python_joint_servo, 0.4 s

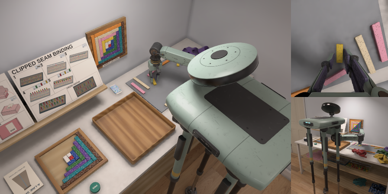R joints 73 93 -84 103 -86 95 -128, 692 -179 50, 0 0 -100, 36 93 0, 29. Torso joints 602. Base. Camera -230 635 1203, 52 -42 -74, -61 -79 2
arm.servo_j([1.270, 1.626, -1.475, 1.803, -1.497, 1.650, -2.240])
arm.gripper.move(0.029)
torso.move(0.602)
base.move(0.000, 0.000, 0.000)

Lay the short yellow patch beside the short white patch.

arm.servo_j([1.273, 1.606, -1.501, 1.810, -1.523, 1.627, -2.238])
